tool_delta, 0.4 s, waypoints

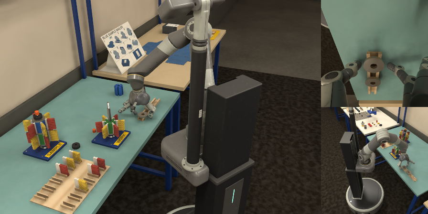R -108 959 1536, 8 96 25, -93 -2 38, 71, tips 0 -48 176, 30 125 157, 0 46 178, -30 125 157. Base. Camera 986, 0 51 86, 100 1 0

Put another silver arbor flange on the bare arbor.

R500500500500500500488t500507500i500500500m500493500r500499500
